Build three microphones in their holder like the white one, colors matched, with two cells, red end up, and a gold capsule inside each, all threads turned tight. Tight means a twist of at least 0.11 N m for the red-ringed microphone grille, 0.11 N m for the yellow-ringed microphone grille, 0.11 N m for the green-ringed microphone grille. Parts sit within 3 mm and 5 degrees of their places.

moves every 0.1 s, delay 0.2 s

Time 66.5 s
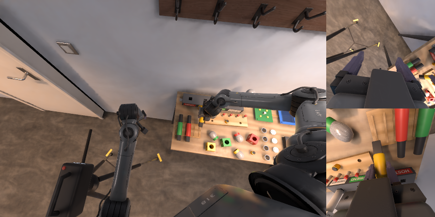C569 R567719320503598517401500515034e624604292 L463683297494599510584500554094e459645203

R508490522517500497500
R507490523518500497500
R508490522518500497500
R507490521517500498500
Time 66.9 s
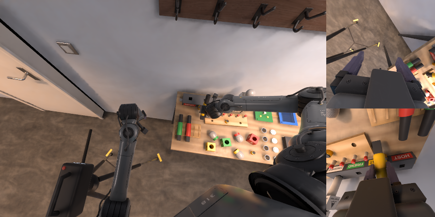C569 R570715331507590543401500515034e627601290 L462683297494599510584500554094e459645203

R507490521516501498500
R507490520515501497500
R506490519515500497500
R506490519516500498500
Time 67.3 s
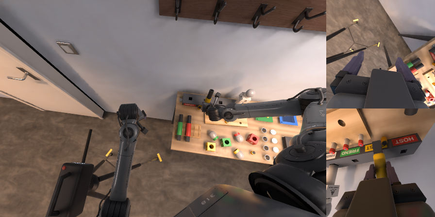C569 R573710340511577563401500517034e627602290 L463683297494599510584500554094e459645203

R506490519516500498500
R506491518515500497500
R505492517513501498500
R503497511509501499500
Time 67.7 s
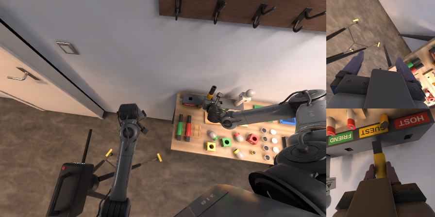C569 R576706348513560579401500516034e622608291 L463683297494599510584500554094e459645203

R501502506505500499500
R501504502
R501502501501500500500
hold
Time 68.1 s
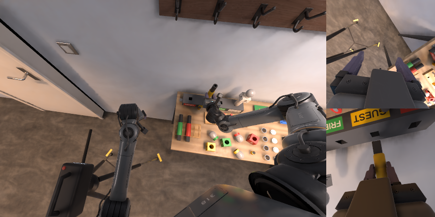C569 R577706352515550585401500517034e618612291 L462683297494599510584500554094e459645203

R499500500
hold
hold
hold
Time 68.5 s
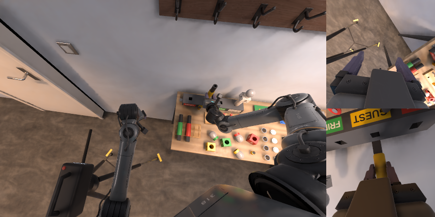C569 R577706352515550586401500517034e618613291 L463683297494599510584500554094e459645203

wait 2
R500506499
R501513498
R501512498501500500500
R500508500
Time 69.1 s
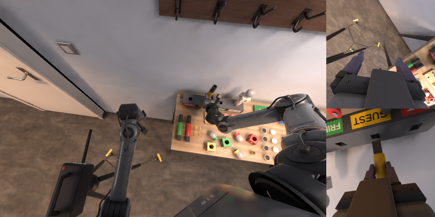C569 R577709352515549586401500517034e617615290 L463683297494599510584500554094e459645203

R500506500
R500505500
R500503500
R500501500
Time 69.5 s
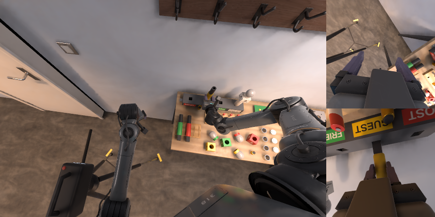C569 R577712352515549586401500517034e615617289 L463683297494599510584500554094e459645203

hold
hold
R500505500
R500510500
R500511500
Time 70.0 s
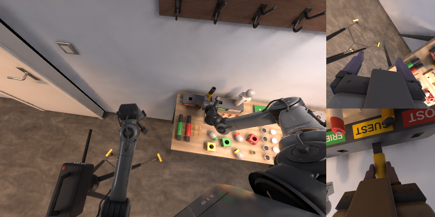C569 R577713352515549586401500517034e614618289 L463683297494599510584500554094e459645203

R500510500
R500509500
R500507500
hold
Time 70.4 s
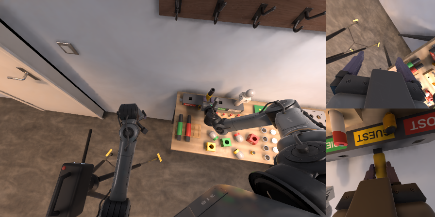C569 R577718352515549586401500517034e612621288 L463683297494599510584500554094e459645203

hold
R500501500499500500514
hold
hold
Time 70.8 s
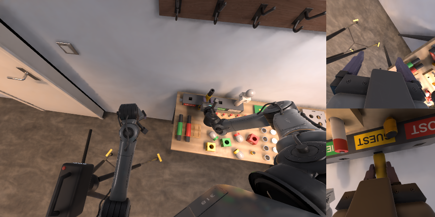C569 R578719352515549586401500517034e612621287 L463683297494599510584500554094e459645203

hold
hold
hold
R499499498
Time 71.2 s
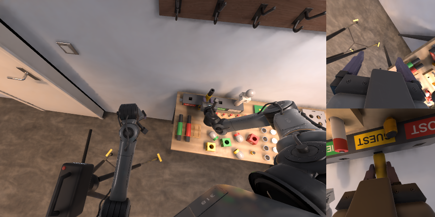C569 R578719352515549586401500517047e612621287 L463683297494599510584500554094e459645203

R498493489
R496489478
R492490473495500501500
R489493472489500502500
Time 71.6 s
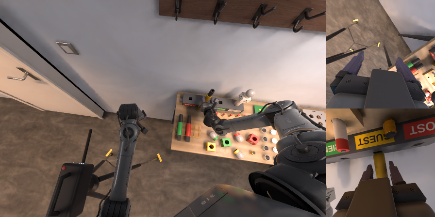C569 R577717349515549586401500517048e613620287 L463683297494599510584500554094e459645203

R488498478486500503500
R488503482484500503500
R488504484484499503500
R489503486485499503500
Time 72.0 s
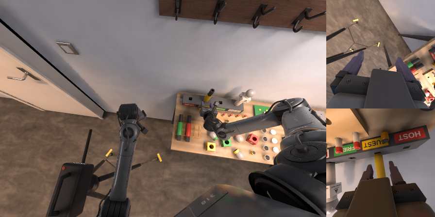C569 R572715337513564576401500517048e620613288 L463683297494599510584500554094e459645203

R490503486486500502500
R490503486486500502500
R490503486486499503500
R490503485485499503500
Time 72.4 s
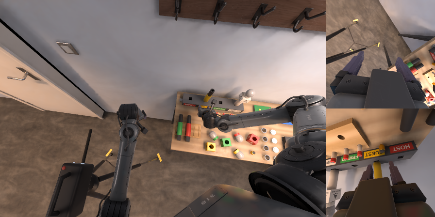C569 R567717331510579560401500516048e625609287 L463683297494599510584500554094e459645203

R489504484484499502500
R488504483484499502500
R488503482483500503500
R488503481482500503500e489507506
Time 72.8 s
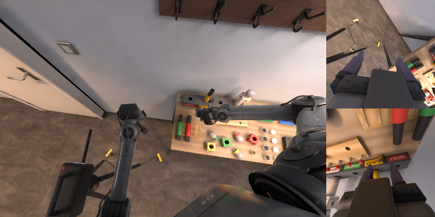C569 R562718324506591541401500515048e625610286 L462683297494599510584500554094e459645203

R488502481481499502500e487508507
R487502480481499502500
R487502480481499503500
R487502481482499503500
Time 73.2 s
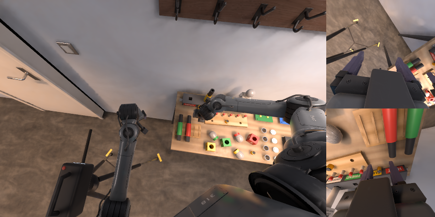C569 R557719316502599515401500515048e620613288 L462683297494599510584500554094e459645203

R487501481482499502500
R486501480482500502500
R486500481482500503500
R487500481482499503500e479508509
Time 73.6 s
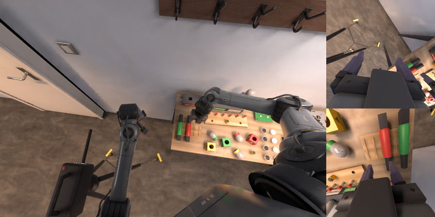C569 R551720307498599487401500514048e612618291 L463684297494599510584500554094e459645203

R487500482482499503500e477504513
R488501483483499502500e477503513
R492504487487500501500e480504509
R495507492492500501500e484504505
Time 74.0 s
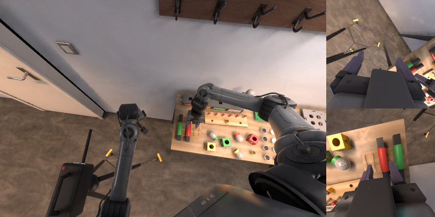C569 R545720299494592460401500513048e602620295 L462683297494599510584500554094e459645203

R497506496e491502502
hold
R500500500500500500500
hold
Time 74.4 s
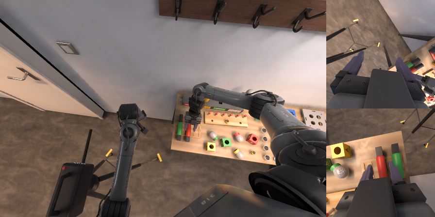C569 R543722295494587451401500513048e598622296 L462683297494599510584500554094e459645203

hold
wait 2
R501509500e496501502
R501518500e491502504
R500521500e488504502
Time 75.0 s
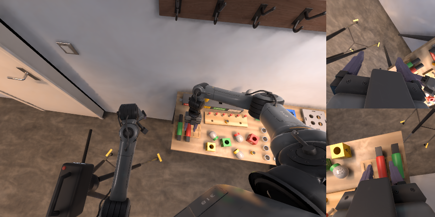C569 R544724296494587451401500513048e597622297 L463684297494599510584500554094e459645203

R500520501
R500519501
R500516500
R500509499
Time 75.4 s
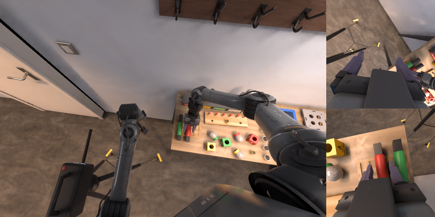C569 R544732296494587451401500513048e592624297 L463683297494599510584500554094e459645203

R501503500
hold
R500500500500500500481
hold
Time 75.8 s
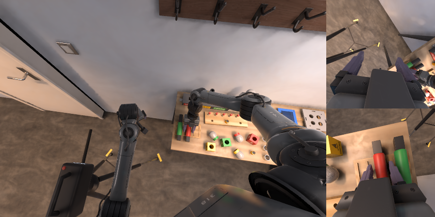C569 R544735296494587451401500513048e590625296 L463683297494599510584500554094e459645203

hold
hold
hold
hold
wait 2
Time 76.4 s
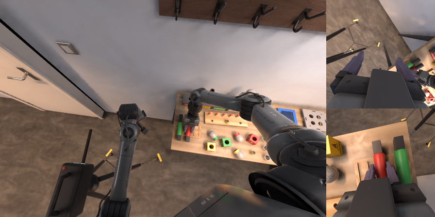C569 R544735296494587451401500513034e590625296 L463683297494599510584500554094e459645203

R500487501500500500493
R501476503502500500504
R503478512509500499500
R502486520515501498500
R502490524517501497500
